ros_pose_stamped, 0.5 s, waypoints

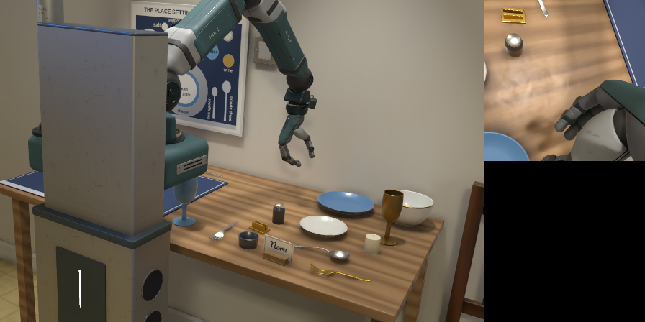R 603 -145 145, 30 -52 -80, -41 69 -60, 31, tips 15 24 124, 21 70 125, 4 70 125. Base. Camera -804 -706 583, 84 46 -29, 50 -87 6
pose: {position: {x: 0.6032, y: -0.1451, z: 0.1454}, orientation: {x: -0.253, y: 0.915, z: -0.305, w: 0.078}}
gripper: {position: 0.0312}
thumb: {thumb_x: 0.0149, thumb_y: 0.0238, thumb_z: 0.1244}
index: {index_x: 0.0209, index_y: 0.0699, index_z: 0.1252}
middle: {middle_x: 0.0037, middle_y: 0.0701, middle_z: 0.1250}
base: {forward: 0.0000, left: 0.0000, turn_left: 0.000}

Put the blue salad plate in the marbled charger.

pose: {position: {x: 0.6188, y: -0.1979, z: 0.0717}, orientation: {x: -0.217, y: 0.923, z: -0.310, w: 0.069}}
thumb: {thumb_x: 0.0150, thumb_y: 0.0235, thumb_z: 0.1244}
index: {index_x: 0.0208, index_y: 0.0693, index_z: 0.1252}
middle: {middle_x: 0.0037, middle_y: 0.0702, middle_z: 0.1249}
